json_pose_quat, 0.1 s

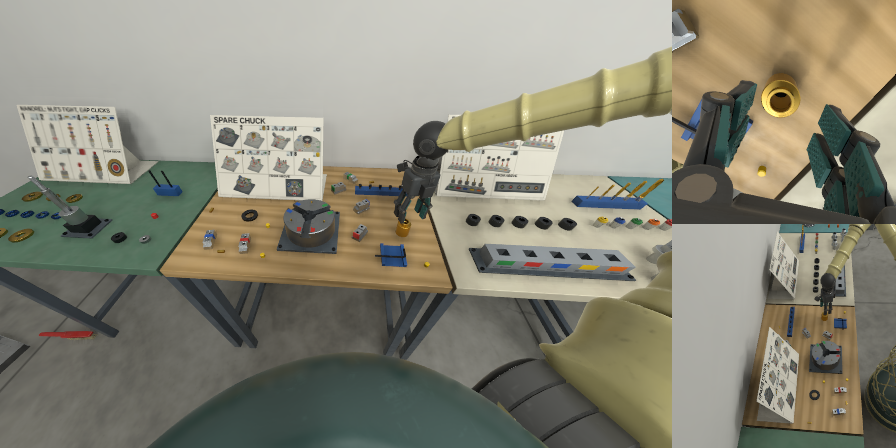R 571 -379 957, 0 -1 -100, 0 -100 1, 60. Base. Head -15 45. Camera 129 -22 1425, 68 -18 -71, -26 -97 0
{"arm": {"position": [0.571, -0.379, 0.957], "rotation": [0.004, 1.000, 0.001, 0.001], "gripper": 0.060}, "base": [0.000, 0.000, 0.000], "head": [-0.261, 0.785]}

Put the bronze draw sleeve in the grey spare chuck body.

{"arm": {"position": [0.571, -0.379, 0.954]}, "head": [-0.259, 0.784]}
